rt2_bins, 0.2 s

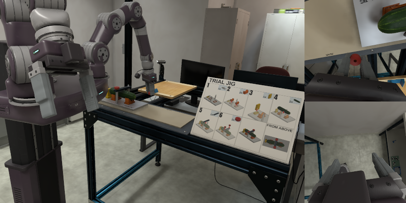R 337 -374 326, 39 -26 -88, -24 -95 18, 94. L 221 569 101, 11 12 -99, -75 66 0, 30. Base. Camera 594 -723 477, -26 92 -31, 96 28 4

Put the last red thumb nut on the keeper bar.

0 128 128 128 128 128 128 0 116 136 139 138 120 156 200 128 128 128
